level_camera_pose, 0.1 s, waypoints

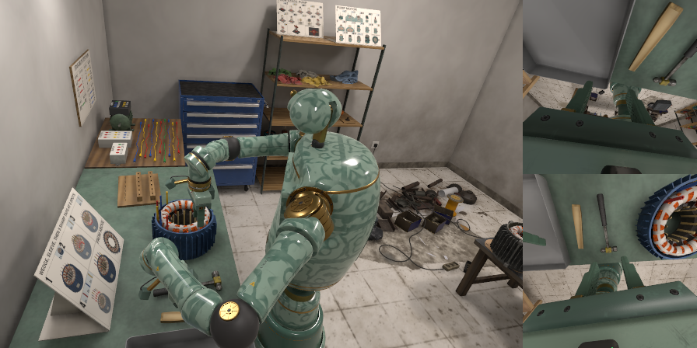R -128 669 857, 0 100 0, -40 0 92, 40. L -96 791 631, 43 90 10, -24 0 97, 60. Base. Camera 1772, 6 49 87, 99 -11 0
R468667464500600500460500592040 L476698408543590510476500597060 B500500500

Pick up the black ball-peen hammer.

R468667465500600501461499592040 L476698408543590510477500597060 B504524469
